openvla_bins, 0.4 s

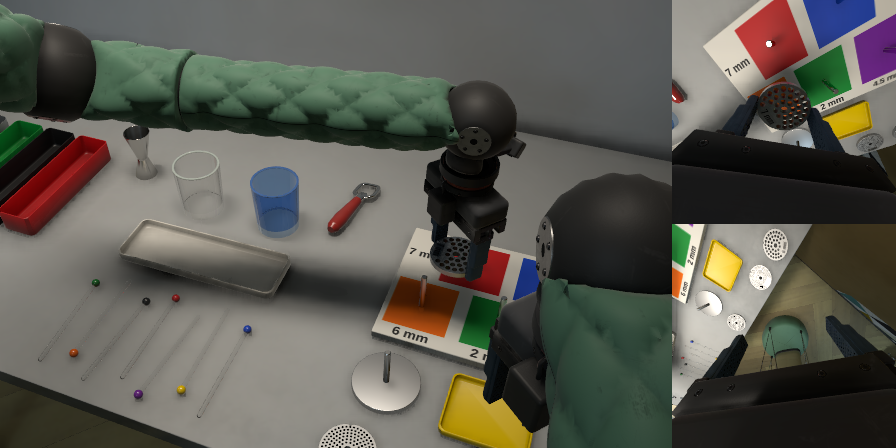R 158 169 520, 1 73 68, 45 60 -66, 110. L 160 37 917, 1 73 68, 45 60 -66, 69. Camera 765, -1 -73 -68

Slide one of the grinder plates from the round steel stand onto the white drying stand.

128 128 128 128 128 128 255 155 105 158 128 128 128 138
